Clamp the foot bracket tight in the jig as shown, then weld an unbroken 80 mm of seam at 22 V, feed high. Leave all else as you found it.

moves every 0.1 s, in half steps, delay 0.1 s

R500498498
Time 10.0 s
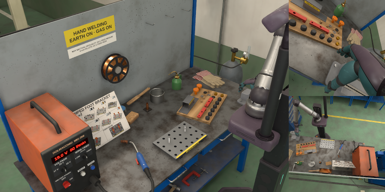C535 R665800670500600500431500573096t515488623i521606624m504606625r487607622l472604602e678669616

hold
Re496502496
Re489504491
Re483508487
Re479510483
R498496498e475512479
Re473516475
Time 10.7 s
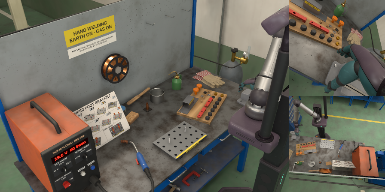C535 R665800670500600500431500573096t515488623i521606624m504606625r487607622l472604602e676671614

Re470518471
R500498498e470522471
Re470524469
Re470526469
Re472526469
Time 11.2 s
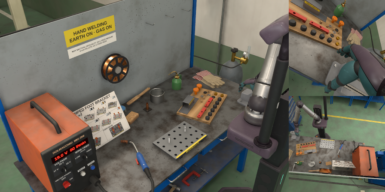C535 R665800670500600500431500573096t515488623i521606624m504606625r487607622l472604602e670674608

Re475526473
R500500498e479524475
Re483522479
Re487518485
R500500500
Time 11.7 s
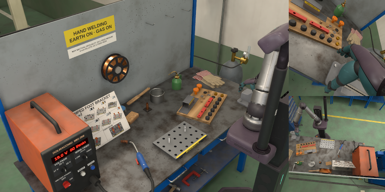C535 R665800670500600500431500573096t515488623i521606624m504606625r487607622l472604602e665680603

hold
hold
hold
hold
Ri501500500m501500500r500484501l500495502
Ri502500500r500456492l502471507
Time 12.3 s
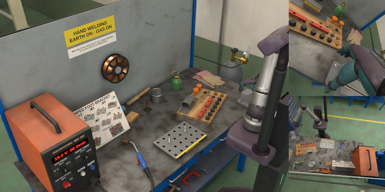C535 R665800670500600500431500573096t515488623i521606624m504606625r487607622l472604602e664681602

Ri502500500m502500500r502439465l506443491
Rr503454448l507443463
Rl504469455
Rr501497482l500493469
Rl500500490
